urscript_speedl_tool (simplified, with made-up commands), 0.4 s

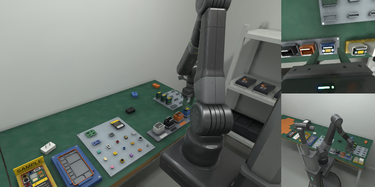R 315 559 900, 0 100 0, 75 0 67, 61. Base. Camera 643, 3 48 87, 100 -6 0

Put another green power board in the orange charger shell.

speedl(in_tool([0.181, 0.021, -0.026, 0.00, 0.00, 0.00]), a=5)
rq_move(115)
set_base([0.000, 0.000, 0.000])
